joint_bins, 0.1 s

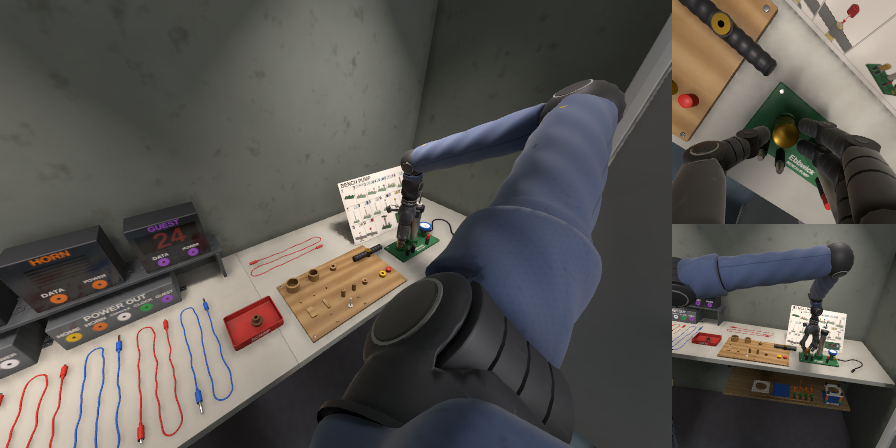R joints 37 112 -69 95 -58 14 156, 312 -954 60, 0 -1 -100, 25 -97 1, 35, tips 0 -30 177, 15 28 178, -15 28 178. Torso joints 656. Base. Head -57 33. Camera 100 -86 701, 45 -70 -55, -84 -54 0

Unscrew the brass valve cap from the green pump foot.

128 128 128 128 128 128 128 55 128 129 128 128 126 128 128 126 128 128 128 128 128 128 128
